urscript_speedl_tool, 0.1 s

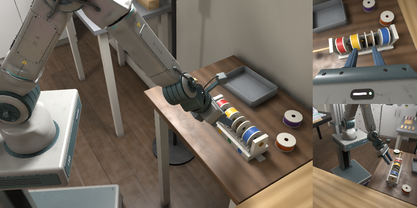R 170 704 689, 61 74 27, 39 2 -92, 37. Camera 1591, -3 68 73, 100 4 0

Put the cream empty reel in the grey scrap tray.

speedl(in_tool([-0.030, 0.055, 0.009, 0.16, 0.20, -0.26]), a=5)
rq_move(169)
